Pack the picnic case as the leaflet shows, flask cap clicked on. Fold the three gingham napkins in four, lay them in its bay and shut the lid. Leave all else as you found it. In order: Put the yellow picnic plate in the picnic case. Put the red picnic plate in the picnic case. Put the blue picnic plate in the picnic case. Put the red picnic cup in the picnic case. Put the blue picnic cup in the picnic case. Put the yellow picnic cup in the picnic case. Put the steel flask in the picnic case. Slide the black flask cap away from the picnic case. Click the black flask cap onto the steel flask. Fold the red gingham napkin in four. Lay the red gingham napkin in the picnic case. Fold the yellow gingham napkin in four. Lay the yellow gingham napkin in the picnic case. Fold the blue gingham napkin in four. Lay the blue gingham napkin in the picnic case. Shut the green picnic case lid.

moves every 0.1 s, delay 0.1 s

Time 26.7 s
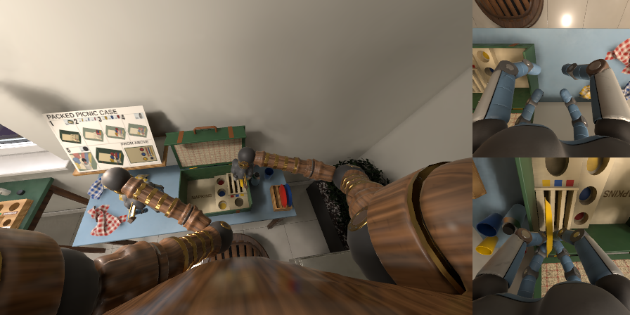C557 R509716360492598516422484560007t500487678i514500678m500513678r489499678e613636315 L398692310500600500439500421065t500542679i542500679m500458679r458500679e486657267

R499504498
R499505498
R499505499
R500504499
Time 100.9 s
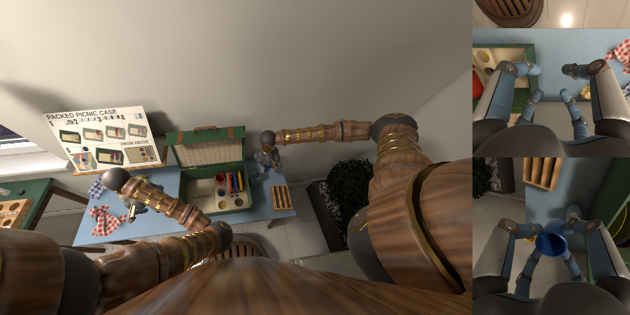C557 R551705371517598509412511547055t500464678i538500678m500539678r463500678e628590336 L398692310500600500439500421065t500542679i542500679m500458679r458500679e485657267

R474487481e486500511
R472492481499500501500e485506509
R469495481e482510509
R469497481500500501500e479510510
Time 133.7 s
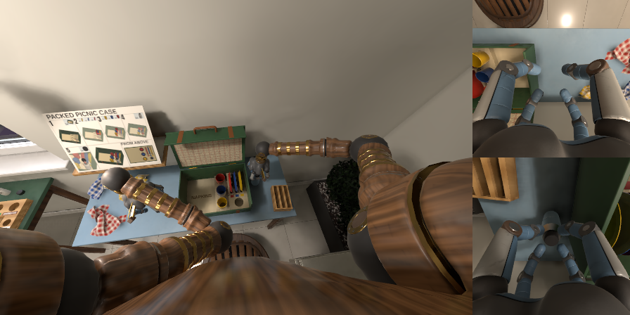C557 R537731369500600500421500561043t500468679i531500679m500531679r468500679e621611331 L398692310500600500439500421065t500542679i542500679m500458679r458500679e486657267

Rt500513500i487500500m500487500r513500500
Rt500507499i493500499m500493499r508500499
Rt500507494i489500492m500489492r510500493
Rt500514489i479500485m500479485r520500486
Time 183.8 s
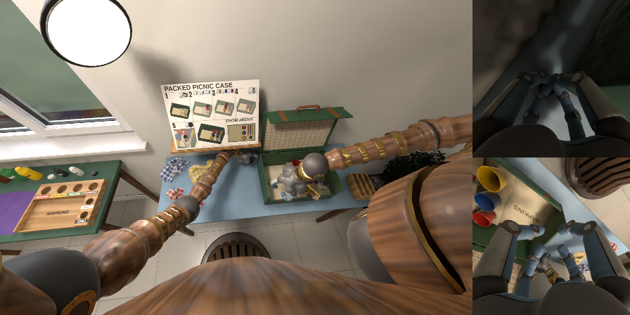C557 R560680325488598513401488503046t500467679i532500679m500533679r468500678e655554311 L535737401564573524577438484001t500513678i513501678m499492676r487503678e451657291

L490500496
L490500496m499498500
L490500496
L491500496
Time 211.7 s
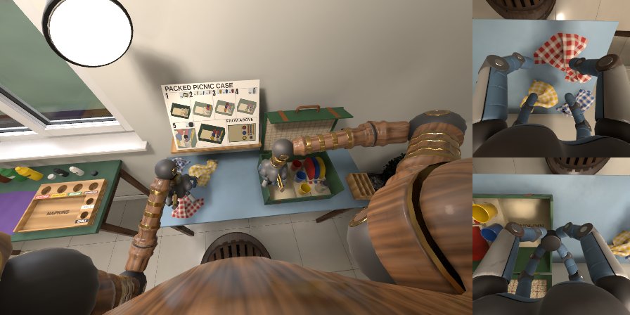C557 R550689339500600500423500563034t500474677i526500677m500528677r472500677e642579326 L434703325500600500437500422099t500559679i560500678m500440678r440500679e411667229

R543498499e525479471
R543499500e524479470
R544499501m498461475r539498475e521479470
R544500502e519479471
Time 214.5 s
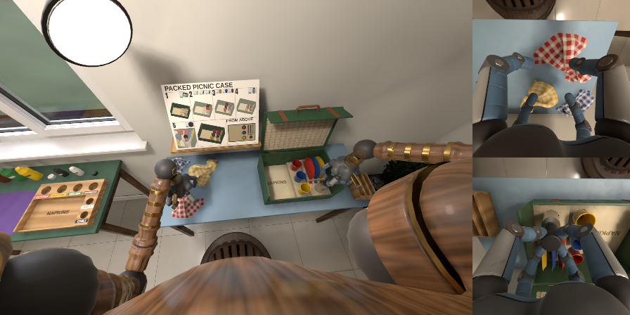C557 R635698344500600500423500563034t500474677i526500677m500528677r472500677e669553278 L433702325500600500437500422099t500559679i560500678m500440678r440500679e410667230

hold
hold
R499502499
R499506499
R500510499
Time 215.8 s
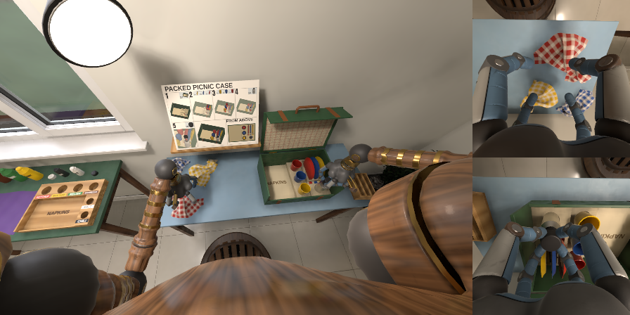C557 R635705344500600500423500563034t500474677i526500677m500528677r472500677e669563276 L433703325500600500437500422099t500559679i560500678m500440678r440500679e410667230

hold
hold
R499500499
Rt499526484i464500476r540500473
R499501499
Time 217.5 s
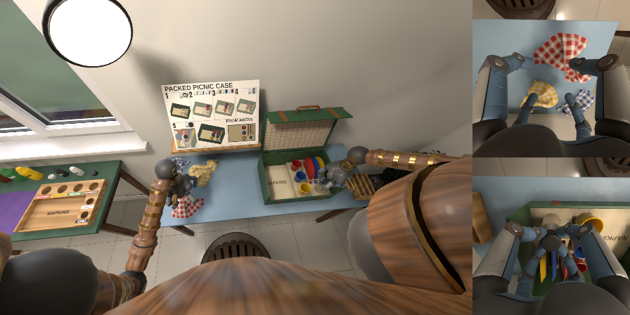C557 R635709344500600500423500563034t500474677i526499677m500528677r472500677e669566276 L433703325500600500437500422099t500559679i560500678m500440678r440500679e410667230

Rt499526484r540499473
R499500499t499526484
Rt499526484
Rt499526484
Rt499526484
Rt499526484
Rt499526484
Rt499526484
R499500498t499526484i465501477
Rt499526484
R499501499t499526484
Rt499526484
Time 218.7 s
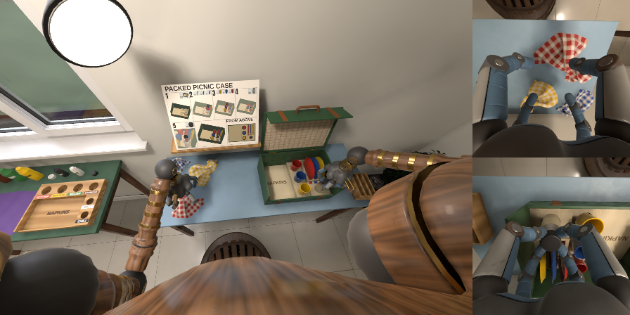C557 R635709344500600500423500564034t500474677i526500677m500527677r472500677e669567276 L433703325500600500437500422099t500559679i560500678m500440678r440500679e410667230

R499502499t499526484
R499503499t499526484
R499504499t499526484
R499505499t499526484
R499506499t499526484
R499507499t499526485r540498473
Rt500526484i463500475m500461475r537500476
R499508498
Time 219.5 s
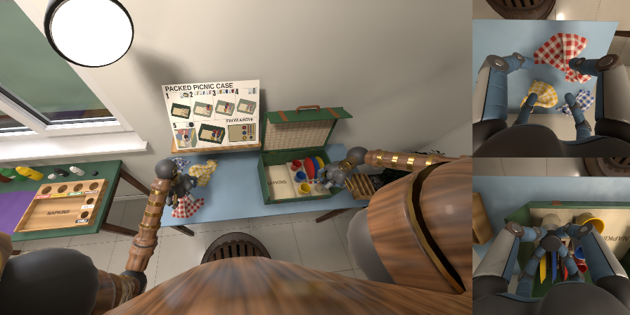C557 R636710344500600500423500564033t500474677i526500677m500527677r472500677e669567277 L434703326500600500437500422099t500559679i560500678m500440678r440500679e411667230

R499508499
hold
R499509499
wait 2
R499508498
R499506498
R499504499
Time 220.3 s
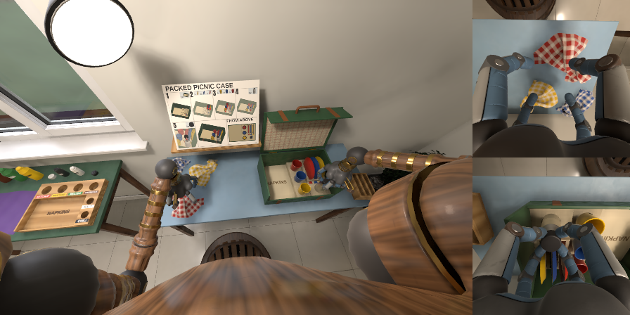C557 R636710344500600500423500564033t500474677i526499677m501527677r472500677e670568277 L434703326500600500437500422099t500559679i560500678m500440678r440500679e411667231

R499501499 L500499499
R499498498
R499496498
R498494499
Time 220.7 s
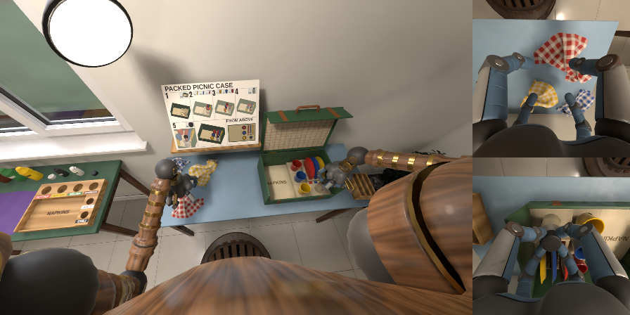C557 R635709344500600500423500564034t500474677i526499677m501527677r472501677e669567276 L433703325500600500437500422099t500559679i560500678m500440678r440500679e410667230

R498494499
hold
hold
hold
hold
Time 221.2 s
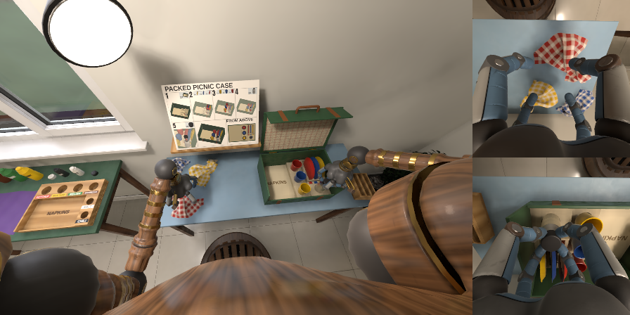C557 R635708344500600500423500563034t500474677i526499677m501527677r472501677e669566276 L433703325500600500437500422099t500559679i560500678m500440678r440500679e410667230

hold
R499498499
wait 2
R499500499
R499502499
R499503499
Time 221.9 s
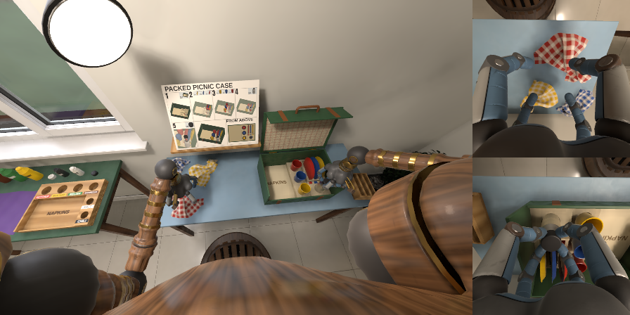C557 R635709344500600500423500563034t500474677i526499677m501527677r472501677e669566276 L433703325500600500437500422099t500559679i560500678m500440678r440500679e410667230

R500502499
hold
R499500498
hold
R499500499
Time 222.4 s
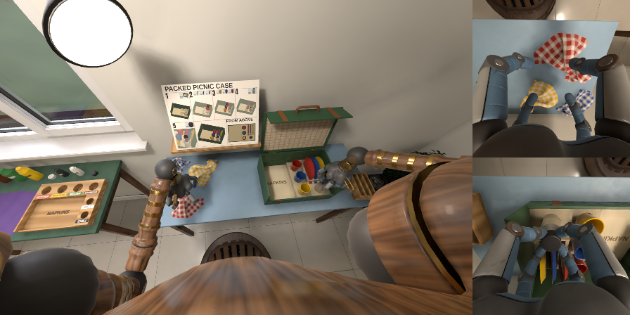C557 R635710344500600500423500563033t500474677i526499677m501527677r472501677e669567276 L433703325500600500437500422099t500559679i560500678m500440678r440500679e410667230

Rt500520489i471501482m499469482r529499483
Rt500507496i489500495m499489495r511499495
Rt500499500i500500501m500500501r500500501
Rt500499500i501500500m500501500r499500500
Rt500499500i501501500m500502500r499501500
Rt500499499i501500499m500502499r498500499
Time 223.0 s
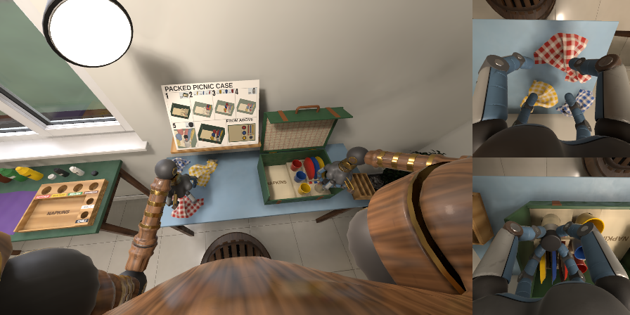C557 R635710344500600500423500563038t500471678i528499678m501529678r470500678e669567276 L433703325500600500437500422099t500559679i560500678m500440678r440500679e410667230

Rt500495500i506500500m500506500r494500500
Rt500492500i509501500m499506500r492500500
Rt500493501i507501501m499505501r494500501
Ri504501501m499503501r498500501
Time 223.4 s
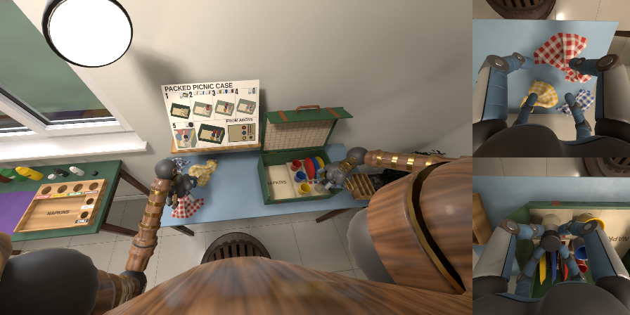C557 R635710344500600500423500563050t500465678i534499678m501535678r464501678e669568276 L433703325500600500437500422099t500559679i560500678m500440678r440500679e410667230

Rt500499501
hold
Rm500501500r500499500
hold
Ri501500500
R499498499 Lr501500500
R499494499 L498500498i499500500
R499489499 L498501498t500499500m500501500
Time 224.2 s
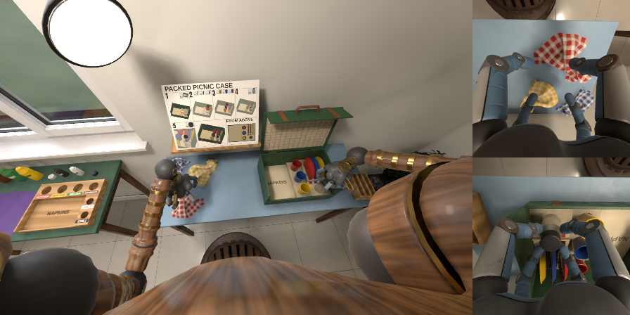C557 R635710344500600500423500563054t500463679i537500679m500537679r463500678e669568276 L433703325500600500437500422099t500559679i560500678m500440678r440500679e410667230

R499484499e501486500 L497503498500501500500t500497500i496500500m500504500r505500500
R497479499 L496503497t500498500i499500500m500501500r502500500
R492475499 L494504496500502500500t500497500i496500500m500504500r504500500
R486474498t500501500i499500500m500499500r501500500 L493505495t500492499i488500498m500512498r512500498
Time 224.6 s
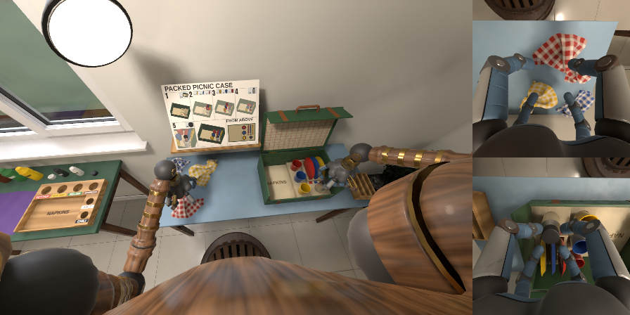C557 R634702344500600500423500563055t500463679i537500679m500537679r463500678e669562276 L432704325499600500436500423095t500557679i557500678m500442678r443500679e409667229

R477475498t500503499i496500499m500496499r504500499 L493506495501502500500t500499500i499500500m500501500r502500500
R468477499t500502500i498500500m500499500r501500500e497488511 L493506495501502499500t500494499i492500499m500508499r509500498
R462480499t500503499i496500499m500496499r504500499e496490516 L492507495500502499500t500500501i502500501m500498501r497500501
R459483498500499500500t500506498i491500497m500491497r509500497 L491507496500502500500t500499501i499500501m500500501r500500501
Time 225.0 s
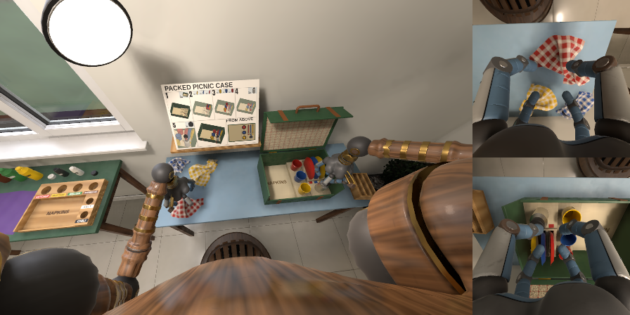C557 R623691344501600500423500564050t500465678i535500678m500535678r465500678e669554277 L429706323500600500433500425083t500552678i550500678m500449678r451500678e406665226

R457487497500498500500t500500501i499500500m500499500r500501500 L492506496500502500500t500499500i499500500m500501500r501500500
R455492496500496501500t500503500i496500499m500496499r504500499 L492506495500502500500t500494498i492500498m500508498r509500498
R455496496500495501500t500498501i504500502m500504502r496500502 L492506495500502500500t500499500i499500500m500501500r501500500
R454499496500495500500t500502499i498500500m500498500r502500500e489512531 L493507494500502500500t500494498i492500498m500508498r508500498
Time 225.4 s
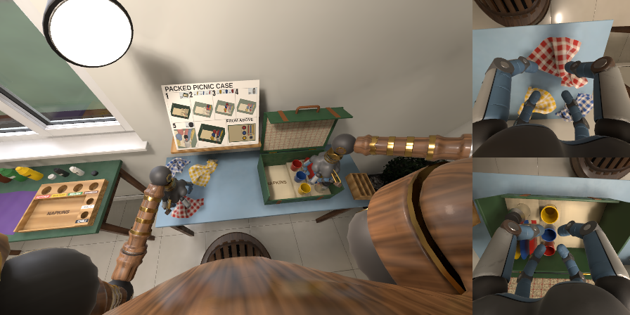C557 R604687343500600500420500560042t500468678i530500677m500530677r469500677e667556284 L426710322500600500431500428076t500548678i547500677m500453677r454500677e403664223

R454500496500495500500t500499501i503500502m500503502r498500502 L493507495500502500500t500501501i501500501m500499501r498500501
R453500495499494500500i501500501m500501501 L492507495500502500500t500498500i496500500m500504500r504500500
R454500495499494500500t500501499i498500499m500498499r502500499 L492507495500502500500t500489497i484500495m500516495r516500495
R455500495500494500500t500501500i499500500m500499500r501500500 L492507495501502500500t500497501i498500501m500502501r502500501
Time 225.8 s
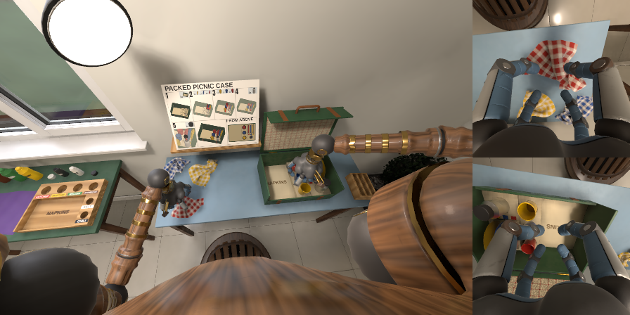C557 R584687341501600500415501553045t500468679i532500679m500532679r468500679e663561298 L423713320500600500429500430072t500547678i544500678m500455678r457500678e400662220

R455500495500494501500e481515533 L492506495501502500500t500499501m500498502r497500502
R455500495500494501500 L492506494500502500500t500500501i500500501m500500501r500500501
R454500496500494500500t500502499i496500499m500496499r504500499 L492506495500502499500t500500501i501500501m500499501r498500501
R453500496500495500500t500501500i499500500m500499500r501500500 L492507496500502499500t500498499i496500499m500504499r504500499
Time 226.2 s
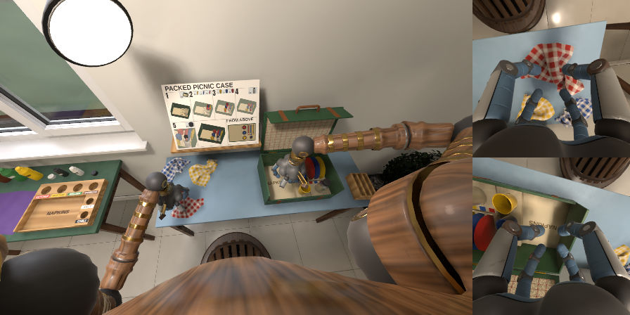C557 R567687340500600500411500546043t500469679i531500678m500531678r469500679e654569313 L420716318499600500427500432064t500543678i541500678m500459678r459500678e397661217

R454500495500495500500t500503499i497500499m500497499r503500499 L492507495500502500500t500489496i485500494m500515494r516500494
R455500495501494500500t500500501i501500501m500501501r499500501 L493507495500502500500t500496500i498500501m500502501r502500501
R456501495501494500500t500501499i497500499m500497499r503500499e465515532 L494507495500502500500m500499503e492496497
R456504495500493501500t500500501i500500501m500500501r500500501e463515531 L494507495500502500500t500503502i503500502m500497502r497500502
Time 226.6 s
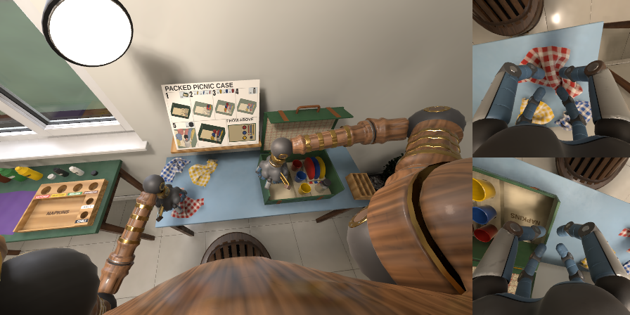C557 R546687339501600500408501538038t500471678i529500678m500529678r471500678e641577328 L417719316500600500425500434047t500535676i531500675m500469675r470500675e395659215

R457509495500492501500t500502499i497500499m500497499r503500499e462517528 L493507495501502500500t500490496i485500494m500515494r515500494
R458513496500490500500t500500501i501500501m500501501r499500501 L494508496501502500500t500497501i497500501m500503501r502500501
R460517495500489500500t500501499i497500499m500498499r503500499 L495508496500502500500m500499502
R462521495500488501500t500504498i493500497m500494497r507500497 L495508495t500502502i503500502m500498502r498500502
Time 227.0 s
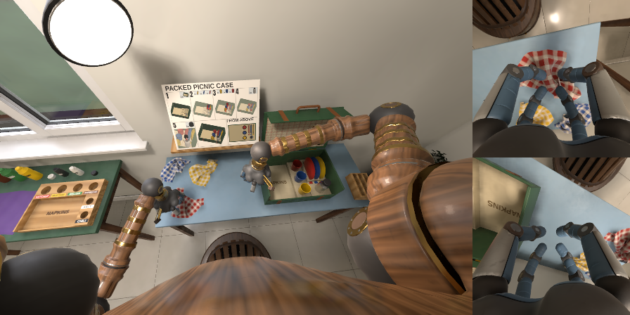C557 R525692337501600500403501524037t500471678i528500678m500528678r472500678e624585341 L415723315500600500422500437042t500532677i529500677m500471677r471500677e392657213

R462522495500487501500t500501500i499500500m500499500r501500500 L495507495500501500500t500490496i486500494m500514494r514500494
R461522495501488501500t500503500i496500499m500496499r504500499 L495507495500502500500t500496500i499500501m500502501r502500501
R461522495501488501500t500497502i503500502m500503502r497500502e456516514 L495508496t500497499i496500499m500503499r503500499
R462522494500488500500t500502499i496500499m500496499r504500499e456514512 L496508496500501500500t500504503i506500504m500494504r494500504
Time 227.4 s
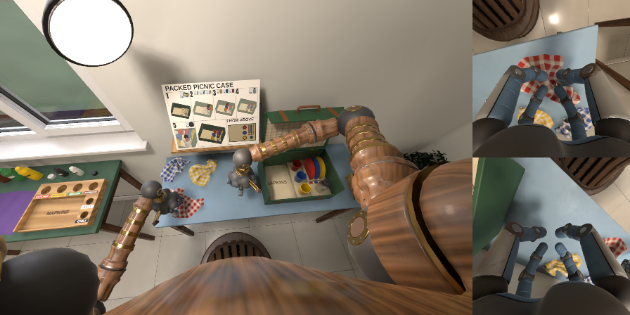C557 R508703335500600500400500505031t500474678i524500677m500524677r476500677e606594349 L412727313500600500421500439034t500528677i525500677m500475677r475500677e391656211

R463522495500488500500t500499501i503500502m500502502r497500502e457514509 L496508496500501500500t500501501i501500501m500499501r500500501
R464521495501488501500t500501500i502500501r498500501e459514506 L496508496501502500500t500495498i492500497m500508497r508500497
R466519495501489501500t500501500i499500500m500499500r502500500e463513504 L497508496t500497501i499500501m500501501r500500501
R470517495500490501500t500500501i501500500m500501500r499500500e467511502 L498507496500501500500t500496499i495500498m500505498r505500498
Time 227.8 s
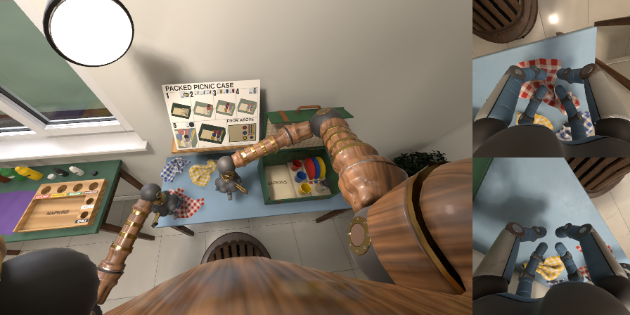C557 R491713333501600500401501487032t500474678i525500678m500525679r475500679e586600353 L410731311500600500420500441031t500527677i523500677m500477676r477500677e390655209

R476514496500492501500e473508501 L499505497t500502501i503500502m500497502r496500502
R482511497501494501500i501500501m500501501r499500501 L499503498t500498499i498500499m500502499r502500499
R487508498501495501500t500501500r499500501 L500502498t500493497i490500496m500510496r509500496
R491505498500496501500 L500502498500501500500t500501500i501500500m500499500r499500500
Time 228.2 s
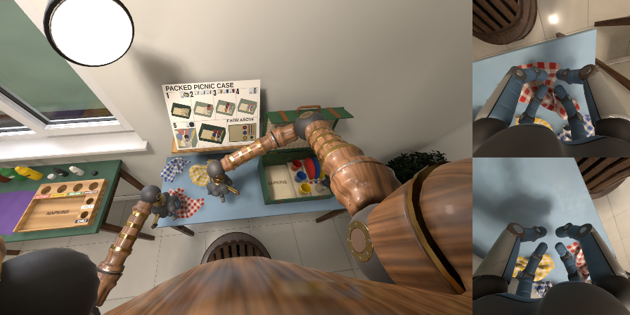C557 R481719332501600500403501475033t500473679i526500679m500526679r474500679e573604354 L410733311500600500419500441029t500526678i523500677m500477677r477500677e390654209

R496502498 Lt500497499i495500498m500505498r505500498
R500500499 Lt500504503i508500504m500492504r493500504
Lt500502502
hold
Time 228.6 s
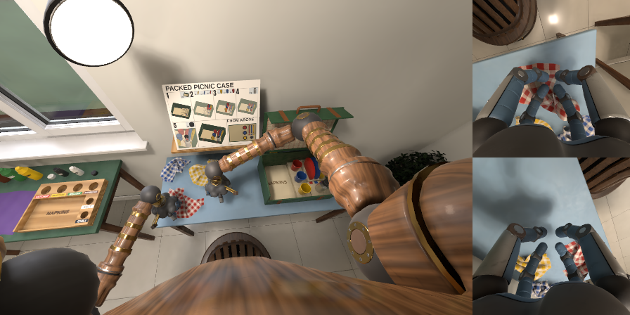C557 R479720332500600500404500473032t500475679i526500679m500526679r474500679e570605354 L409734311500600500419500442027t500525678i522500677m500478677r478500677e389654208

hold
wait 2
R502500499 L502499500
R503500499
hold
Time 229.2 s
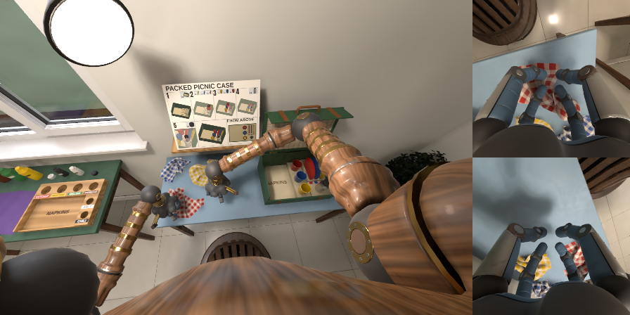C557 R479720332500600500404500473032t500475679i526500679m500526679r474500679e571605354 L410734311500600500419500442033t500526679i526500679m500474679r474500679e389654209

hold
hold
L501502499
L502505499
L503508499
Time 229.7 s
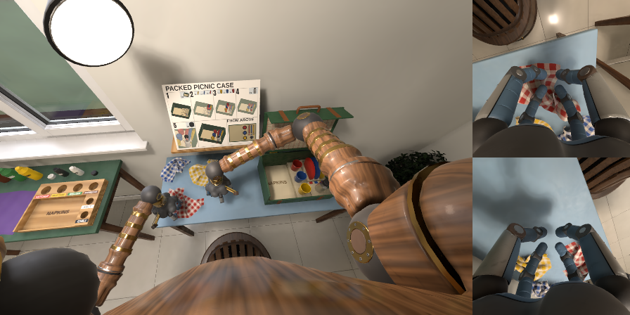C557 R479720332500600500404500473032t500475679i526500679m500526679r474500679e571605354 L410734311500600500419500442033t500526679i526500679m500474679r474500679e389654209

L503509499
L503510500
L503511500
L502509499
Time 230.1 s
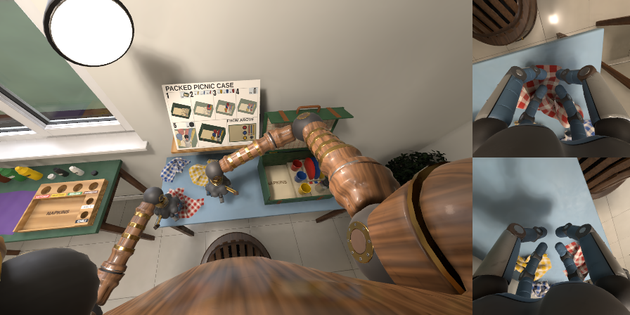C557 R479720332500600500404500473032t500475679i526500679m500526679r474500679e571605354 L410739311500600500419500442033t500526679i526500679m500474679r474500679e390655209

L502505499
hold
L501500499
hold
hold
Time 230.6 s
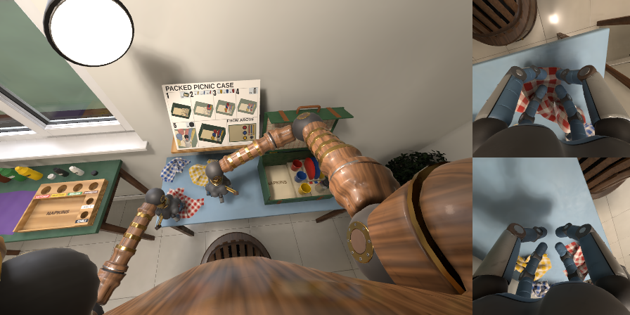C557 R479720332500600500404500473032t500475679i526500679m500526679r474500679e571605354 L411742311500600500419500442033t500526679i526500679m500474679r474500679e391655209

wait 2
L501500500
L501502500
L501502499
L501501499
L501501499
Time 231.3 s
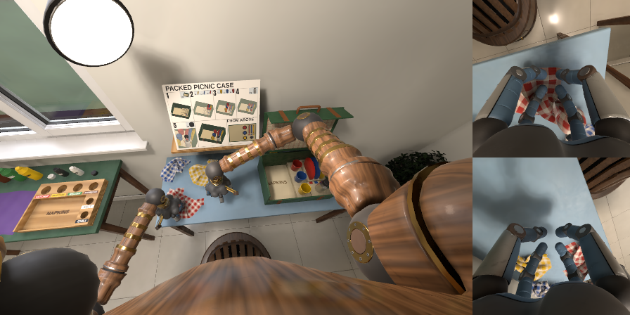C557 R479720332500600500404500473032t500475679i526500679m500526679r474500679e571605354 L411743311500600500419500442033t500526679i526500679m500474679r474500679e391655210

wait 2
Lt500498499i496500498m500504498r504500498
Lt500493497i488500495m500512495r512500495
Lt500488494i481500490m500519490r518500490
Lt500487494i482500490m500519490r518500490
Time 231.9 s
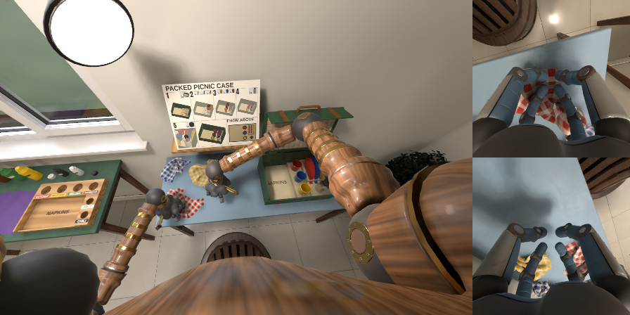C557 R479720332500600500404500473032t500475679i526500679m500526679r474500679e571605354 L411743311500600500419500442021t500522677i519500676m500481676r481500676e391655210

Lt500492496i490500494m500511494r511500494
L501500499t500498499i496499498m501504498r504500498
Lt500499500i498498500m501502500r502500500
Lt500501501i500498501m501499501r499500501
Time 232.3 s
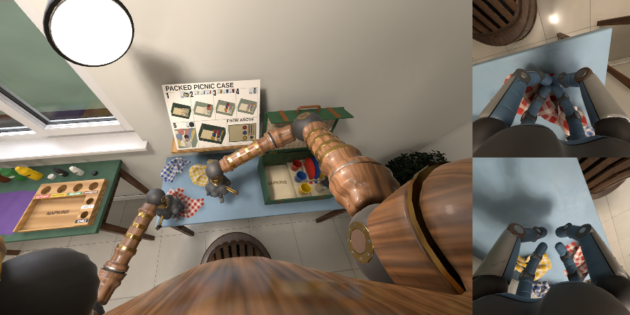C557 R479720332500600500404500473032t500475679i526500679m500526679r474500679e571605354 L411743311500600500419500442008t500516674i512502672m499488673r489500672e391655210

L500500499t500502502i502498502m500498502r498500503
Lt500503502i503499502m500497502r496500503
L501500499t500503502i504499503m500496503r496500503
L501501499t500503502r496500502
Lt500503502i503500502m500497502
L501501499i503500502m500497501r497500502
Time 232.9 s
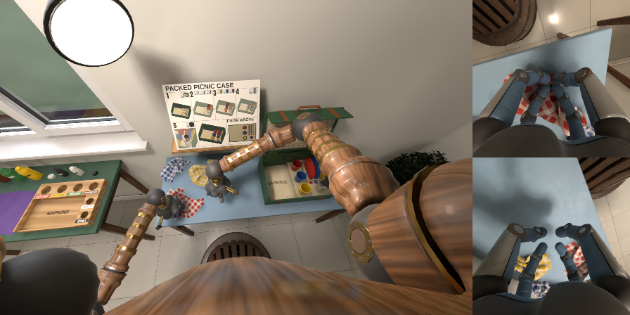C557 R479720332500600500404500473032t500475679i526500679m500526679r474500679e571605354 L411744311500600500419500442014t500517676i516500676m500484676r485500676e391655210

Lt500503502m500497501r497500502
L501501499t500504502i504500502m500497502r496500502
Lt500502501i502500501m500499500r498500501
Lt500497499i494500497m500507497r506500497
L500501499t500492496i487500493m500514492r514500493
L501500499t500490495i484500491m500516491r516500491
Lt500486491i479499486m501521486r521500486
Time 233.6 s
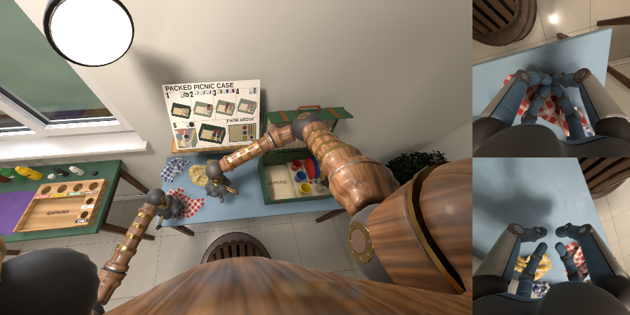C557 R479720332500600500404500473032t500475679i526500679m500526679r474500679e571605354 L411744311500600500419500442008t500515675i512501674m499488674r489499674e391655210

L501500499t500485491i479498486m501522486r521501485
Li481498487m501521486r521501486
L501500499m501520487
Lt500487492i483497488r520501487
L501501499i483497489m501519488r519501487
Li484497489m501518488
Lt500488493r518501488
Lt500480487i474497480m501528479r528501479
Lt500478485i471497477m501531476r531501475
Lt500478484i470497476m501532475r532501474
Lt500478484
L501500500
hold
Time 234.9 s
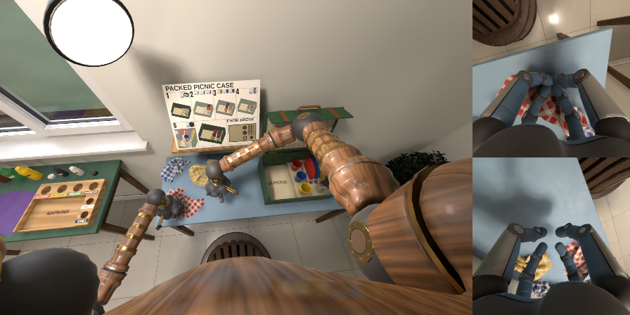C557 R479720332500600500404500473032t500475679i526500679m500526679r474500679e571605354 L411744311500600500419500442005t500513675i509503673m499489674r489498674e391655210

L501501499
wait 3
R498500499500499500500 L501498499
R496501499500498500500 L501496499
R493502498500496500500 L500493499
